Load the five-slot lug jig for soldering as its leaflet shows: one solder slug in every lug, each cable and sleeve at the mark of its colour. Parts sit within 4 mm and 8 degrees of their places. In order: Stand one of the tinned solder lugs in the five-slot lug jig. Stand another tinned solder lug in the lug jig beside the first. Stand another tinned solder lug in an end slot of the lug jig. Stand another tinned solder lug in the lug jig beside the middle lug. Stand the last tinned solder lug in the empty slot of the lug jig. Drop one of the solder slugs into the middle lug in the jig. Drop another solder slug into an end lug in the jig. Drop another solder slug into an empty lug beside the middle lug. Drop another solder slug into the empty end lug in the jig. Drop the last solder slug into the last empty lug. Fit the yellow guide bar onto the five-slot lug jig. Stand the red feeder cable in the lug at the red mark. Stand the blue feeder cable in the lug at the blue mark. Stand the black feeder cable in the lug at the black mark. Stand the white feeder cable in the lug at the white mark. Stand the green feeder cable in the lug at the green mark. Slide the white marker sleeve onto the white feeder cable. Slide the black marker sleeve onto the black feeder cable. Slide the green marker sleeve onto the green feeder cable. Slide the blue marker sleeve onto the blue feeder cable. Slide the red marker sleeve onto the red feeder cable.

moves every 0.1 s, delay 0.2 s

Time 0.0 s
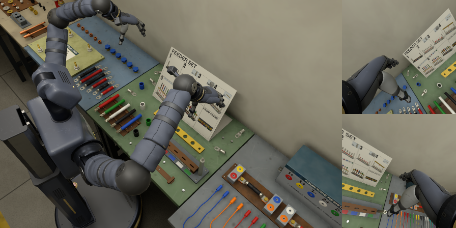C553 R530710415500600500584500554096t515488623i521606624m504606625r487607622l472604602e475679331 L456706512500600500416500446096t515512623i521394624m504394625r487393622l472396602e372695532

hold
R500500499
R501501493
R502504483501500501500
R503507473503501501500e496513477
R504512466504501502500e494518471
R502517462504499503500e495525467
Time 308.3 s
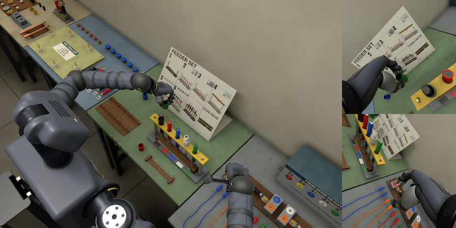C553 R555756362500600500519500598050t515514624i524579625m507579625r490540566l479539559e533699261 L498752455500600500417500444020t515471624i524437626m506435625r490458556l478458551e406724465

L537472459500508499500
L533475454500508500500
L529479450500507500500
L524483446500507499500e538486478
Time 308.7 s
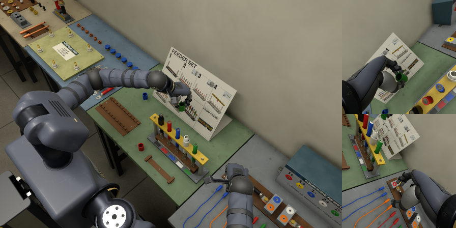C553 R555756362500600500519500598050t515514624i524579625m507579625r490540566l479539559e533699261 L515740439500600500411500454020t515471624i524437626m506435625r490457556l478458551e426718459

L519489444500506499500
L513495446500505500500
L508504454500505500500
L504514467500504499500
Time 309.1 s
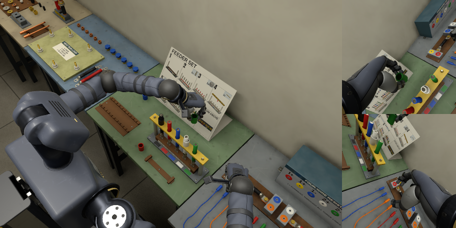C553 R555756362500600500519500598050t515514624i524579625m507579625r490540566l479539559e533699261 L526734413500600500407500464020t515471624i524437626m506435625r490457556l478458551e441714449

L500520480
L499519492499501500500
L500513499
L500506501
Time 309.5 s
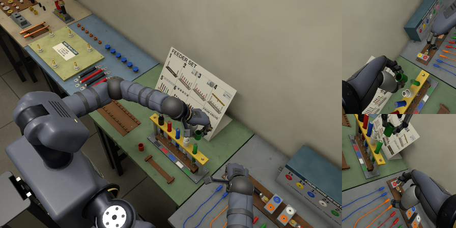C553 R555756362500600500519500598050t515514624i524579625m507579625r490540566l479539559e533699261 L527739403500600500405500467020t515471624i524437626m506435625r490457556l478458551e444718445

L500501501
hold
hold
hold
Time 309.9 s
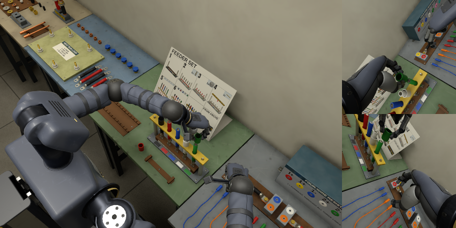C553 R555756362500600500519500598050t515514624i524579625m507579625r490540566l479539559e533699261 L527742403500600499405500468020t515471624i524437626m506435625r490457556l478458551e444719445

L497500496
L495501493
L495502493
L496504495499500499500
L498505497
L499506499
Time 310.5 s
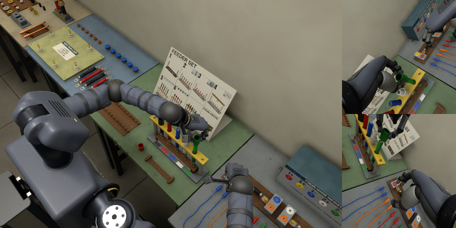C553 R555756362500600500519500598050t515514624i524579625m507579625r490540566l479539559e533699261 L525743401500600499405500468020t515471624i524437626m506435625r490457556l478458551e444720444

L500505500
L500505500
L500504500t500486496i499509497m501507497
L500503500
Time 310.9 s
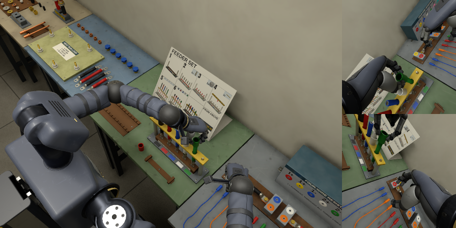C553 R555756362500600500519500598050t515514624i524579625m507579625r490540566l479539559e533699261 L525745400501600498405500468020t515471624i524437626m506435625r490457556l478458551e443722444

hold
hold
hold
L499504500
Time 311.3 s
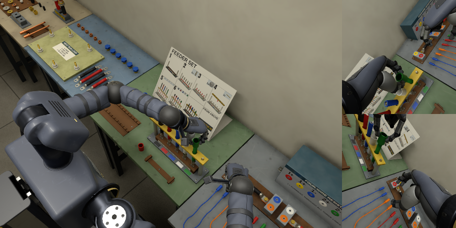C553 R555756362500600500519500598050t515514624i524579625m507579625r490540566l479539559e533699261 L525746400501600499405500468020t514471624i524438625m507436625r490457556l478458551e443722444

L499508500
L499514500
L500517499t502485496i498508498e498504500
L500518499e497506500
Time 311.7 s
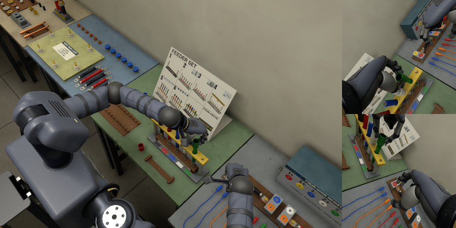C553 R555756362500600500519500598050t515514624i524579625m507579625r490540566l479539559e533699261 L525749400501600499405500468020t514471624i525438625m507436625r490457556l478458551e442724444

L500518500
L499517500
L499513500
L499508500
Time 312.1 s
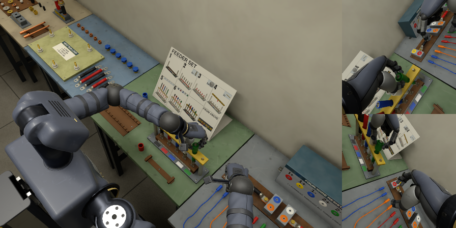C553 R555756362500600500519500598050t515514624i524579625m507579625r490540566l479539559e533699261 L525757400501600499405500468020t514471624i524437626m507436625r490457556l478458551e441728444

L500505500
L500502500t503485496
hold
hold
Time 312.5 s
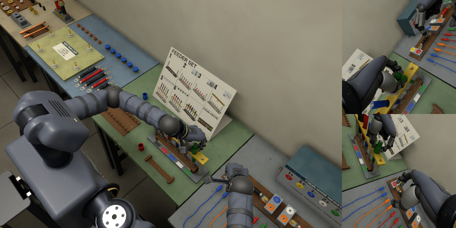C553 R555756362500600500519500598050t515514624i524579625m507579625r490540566l479539559e533699261 L525760400501600498405500468020t514471624i524437626m507436625r490457556l478458551e440729444

hold
Lt501492498i499504499m499503499
Lt499500500i500501500m500500501
Lt500502500i500499500m500498500
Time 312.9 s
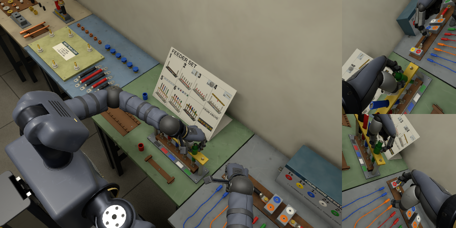C553 R555756362500600500519500598050t515514624i524579625m507579625r490540566l479539559e533699261 L525760400501600498405500468020t515471625i524437626m507436625r490457556l478458551e440729444

Lt500503500i500497500m501497500
Lt500503500i500496500m500496500
Lt500507500i500490500m500493500r500501502l500501501
Lt500505500r501503503l501503503
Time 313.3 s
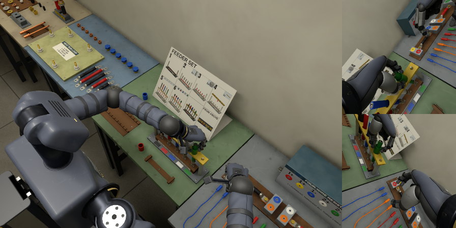C553 R555756362500600500519500598050t515514624i524579625m507579625r490540566l479539559e533699261 L525760400501600499405500468026t515475625i524434626m507432625r490457556l478458551e440729444

Li500495500r500501505l500501504
Lr500501503l500501503
Li499500499m499500500r499499505l500499504
Lr500501505l501501504
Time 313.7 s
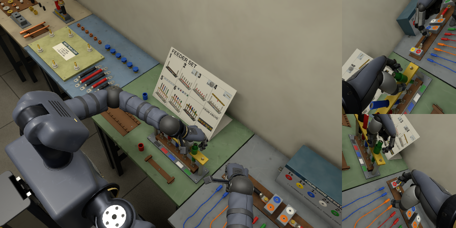C553 R555756362500600500519500598050t515514624i524579625m507579625r490540566l479539559e533699261 L525760400501600498405500468038t515479625i524426626m507427625r490459560l478460554e440729444

Lr500501505l501501504
L500496500
L500490500
L500483500
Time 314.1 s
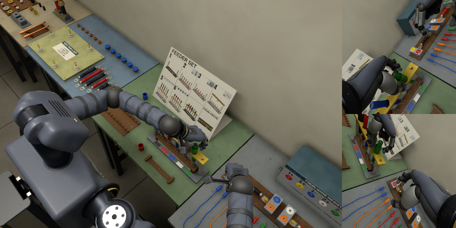C553 R555756362500600500519500598050t515514624i524579625m507579625r490540566l479539559e533699261 L525760400501600498405500468038t515480625i523426625m506427625r490460565l479461559e440729444

L499477500
L499472503500499500500
L499469510500497501500
L497475524500493501500
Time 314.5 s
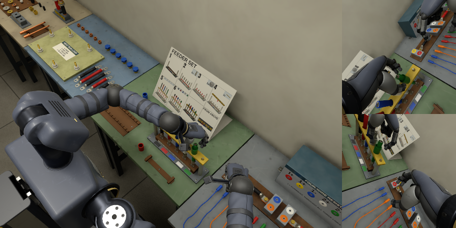C553 R555756362500600500519500598050t515514624i524579625m507579625r490540566l479539559e533699261 L525752400501600499405500468038t515480625i523426625m506427625r490460566l479461559e442724445

L494485542500489500500e487488517
L491494555500486500500
R499499501 L488500560500484500500
L486506559500483500500
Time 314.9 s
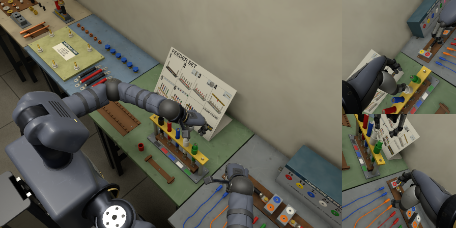C553 R555756362500600500519500598050t515514624i524579625m507579625r490540566l479539559e533699261 L523743413501600499410500456038t515480625i523426625m506427625r490460566l479461559e437720451

L484509558500482500500
L482511557501481501500
L481512556501480501500e477502513
L478514555500479500500e477502512
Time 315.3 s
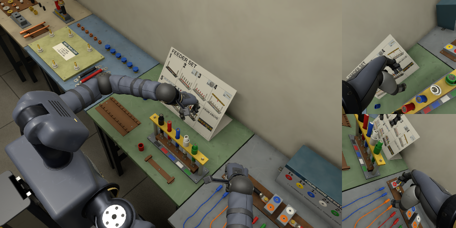C553 R555756362500600500519500598050t515514624i524579625m507579625r490540566l479539559e533699261 L517745439501600498425500434038t515480625i523426625m506427625r490460566l479461559e427722458

L476515554500479500500e477504510
L474516553501479500500e476505509
L472517551501479500500
L470519549500479501500
